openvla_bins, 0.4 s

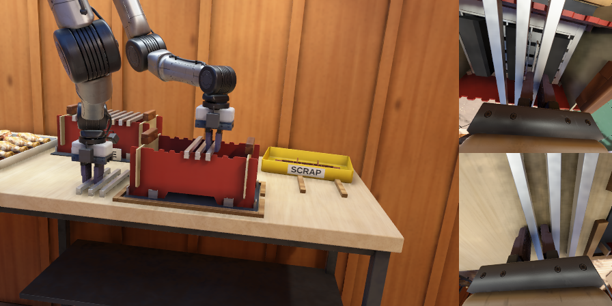R -378 69 1071, -8 97 25, 99 11 -9, 22. L -43 -19 1028, -7 97 25, 99 10 -9, 11. Base. Camera 1219, 7 -97 -25

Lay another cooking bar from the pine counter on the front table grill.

128 128 128 128 128 128 18 128 129 128 128 128 128 72 128 128 128
